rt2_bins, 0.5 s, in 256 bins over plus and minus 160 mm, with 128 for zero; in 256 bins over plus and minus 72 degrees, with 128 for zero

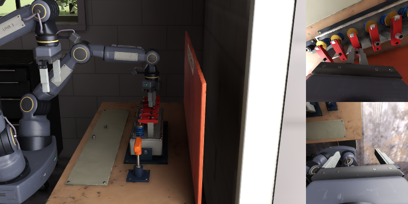R 309 -276 437, 0 0 -100, 0 -100 0, 110. L 604 237 196, 0 0 -100, 42 91 0, 14. Base. Camera 672 -1368 738, -4 95 -32, 100 4 -1

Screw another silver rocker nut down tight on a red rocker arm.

0 128 128 128 128 128 128 0 128 128 124 128 128 75 255 128 128 128
